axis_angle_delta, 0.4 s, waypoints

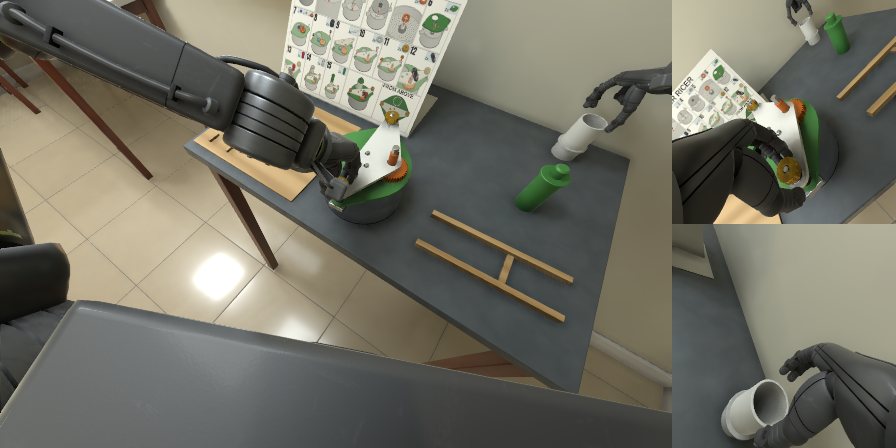R 687 -450 111, 0 0 -100, 98 20 0, 63, tips 13 2 104, 20 77 106, 5 77 105, -9 33 55, -18 33 50. L 390 56 136, -2 2 -100, -88 47 2, 32, tips 13 -17 104, 20 -62 106, 6 -62 105, -8 -34 55, -18 -33 49. Base. Head 10 60. Camera 120 11 486, 49 9 -87, 17 -98 0

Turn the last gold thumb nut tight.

right position: 0.0 -0.1 0.0; gripper: 6.3; thumb: 0.0 0.0 0.0; index: 0.1 0.0 0.0; ring: 0.0 0.0 0.0; little: 0.0 0.0 0.0
left position: 0.1 -0.4 0.3; rotation: 0.00 -0.02 1.00 58.7; gripper: 3.2; thumb: 0.0 0.0 0.0; index: 0.0 0.0 0.0; middle: 0.0 0.0 0.0; ring: 0.0 0.0 -0.1; little: 0.0 0.0 0.1
base: 0.0 0.0 0.0
